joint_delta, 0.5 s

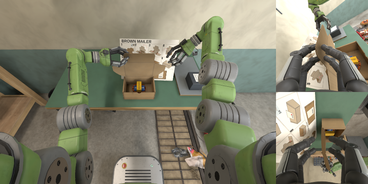R joints 16 68 17 17 100 -147 -127, 680 -210 229, -4 64 -77, -100 -6 1, 36, tips 18 -26 146, 18 26 146, -18 26 146, -18 -26 146. L joints 12 7 77 23 109 -107 13, 643 69 276, 30 -92 -24, -79 -10 -61, 7, tips 18 4 146, 18 -19 148, -18 -9 146, -18 12 147. Torso joints 646. Base. Head 0 54. Camera 107 0 682, 58 0 -81, 0 -100 0

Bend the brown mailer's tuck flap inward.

R500505492502497503497501t500500500i500500500m500500500r500500500 L508372451655532595114493t500492497i500515494m500512496r500487495 B500500500
